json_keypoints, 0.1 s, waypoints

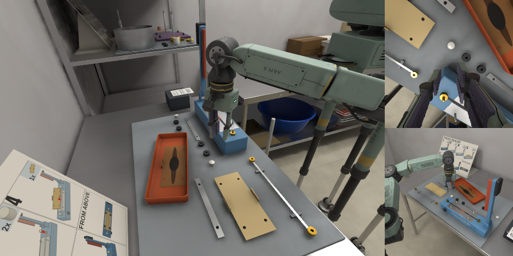R 670 166 923, 1 0 -100, 80 -61 0, 28. Base. Camera 749 674 1281, 2 -84 -55, -100 2 -6
{"arm": {"points": [669.2, 165.9, 1043.2, 651.1, 180.6, 923.1, 689.1, 151.7, 923.3]}, "base": [0.0, 0.0, 0.000]}

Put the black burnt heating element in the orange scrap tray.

{"arm": {"points": [630.5, 129.1, 1045.2, 620.8, 150.2, 925.1, 640.8, 106.9, 925.3]}, "base": [-0.1, -0.1, 0.000]}
